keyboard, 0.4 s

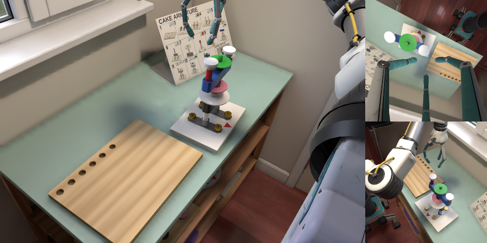R 91 412 809, 0 100 0, -65 0 -76, 59, tips 0 -36 199, 31 18 200, -31 18 200. Base. Camera 830, 5 69 73, 100 -7 0

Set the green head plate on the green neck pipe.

esc
